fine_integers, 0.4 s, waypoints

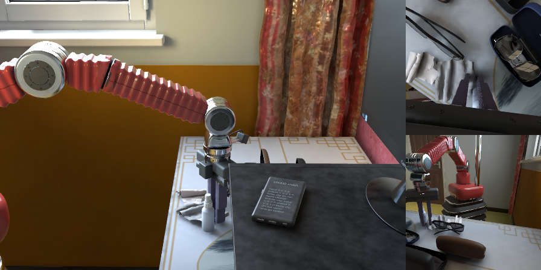R 513 573 769, 0 -1 -100, 97 -24 0, 20. Camera 1230 -202 1441, -65 65 -39, 71 70 -1
51287,57256,76850,24717,19329,-69,1994

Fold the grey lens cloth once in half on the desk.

51343,57304,76279,24607,19496,-56,1994
